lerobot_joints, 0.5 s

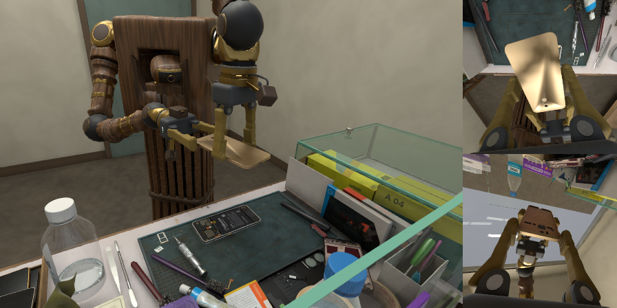R joints 32 -2 115 100 -3 28 30, 411 251 196, 50 87 -1, -87 50 0, 73. L joints 142 -12 -26 105 35 -47 21, 453 323 204, 0 0 -100, 87 -49 0, 73. Torso joints 360. Camera 896 417 397, -88 -20 -42, -24 97 4
{"right_j1.pos": 32.5, "right_j2.pos": -2.3, "right_j3.pos": 115.0, "right_j4.pos": 100.4, "right_j5.pos": -3.1, "right_j6.pos": 28.0, "right_j7.pos": 30.1, "right_grip.pos": 73, "left_j1.pos": 141.7, "left_j2.pos": -11.8, "left_j3.pos": -26.1, "left_j4.pos": 104.9, "left_j5.pos": 34.6, "left_j6.pos": -47.4, "left_j7.pos": 21.0, "left_grip.pos": 73, "t1.pos": 360.3}

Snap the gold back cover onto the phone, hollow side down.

{"right_j1.pos": 32.2, "right_j2.pos": -2.5, "right_j3.pos": 115.0, "right_j4.pos": 100.4, "right_j5.pos": -3.3, "right_j6.pos": 28.0, "right_j7.pos": 30.1, "right_grip.pos": 95, "left_j1.pos": 141.8, "left_j2.pos": -11.7, "left_j3.pos": -26.1, "left_j4.pos": 105.1, "left_j5.pos": 34.7, "left_j6.pos": -47.2, "left_j7.pos": 20.9, "left_grip.pos": 67, "t1.pos": 360.3}
